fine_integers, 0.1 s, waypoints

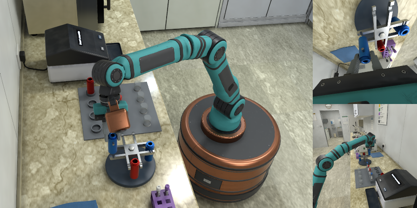R 829 456 187, 5 46 -89, -100 10 0, 31. Camera 1034 1313 1225, -27 -66 -70, -95 31 8
82904,45560,18653,-18485,20335,4514,3126

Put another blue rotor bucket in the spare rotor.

82897,45537,15933,-18315,20493,4508,2148
